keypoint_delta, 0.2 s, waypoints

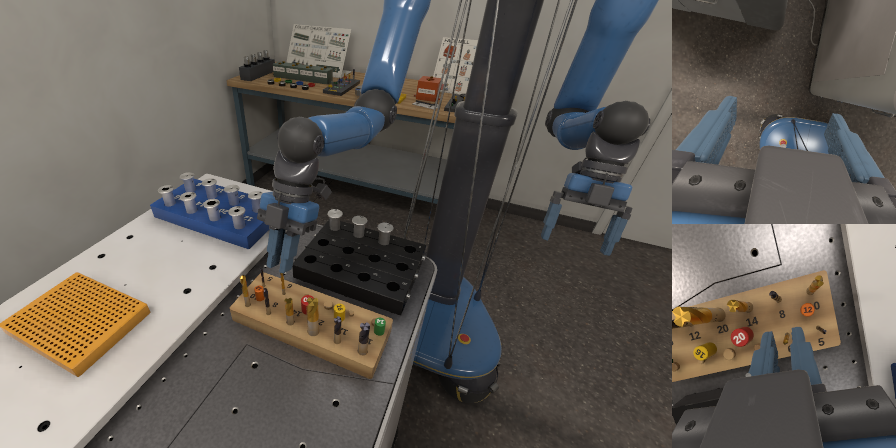R -97 451 486, -18 92 -34, -88 0 48, 18. L 474 436 542, -16 93 -34, -91 0 42, 94. Base. Camera 1449, 1 60 80, 100 -1 0

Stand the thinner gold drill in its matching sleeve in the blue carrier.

R500525500 L500500500 B500500500
